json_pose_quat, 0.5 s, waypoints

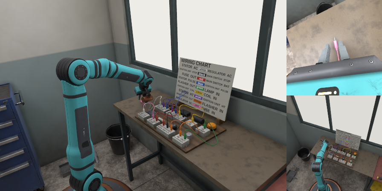R 718 -57 46, 38 40 -83, 72 -70 0, 26. Base. Camera -547 -692 658, 83 40 -39, 40 -91 -10
{"arm": {"position": [0.718, -0.057, 0.046], "rotation": [0.115, -0.882, -0.373, -0.266], "gripper": 0.026}, "base": [0.000, 0.000, 0.000]}

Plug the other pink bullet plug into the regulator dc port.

{"arm": {"position": [0.723, -0.054, 0.016], "rotation": [0.120, -0.877, -0.376, -0.276]}}
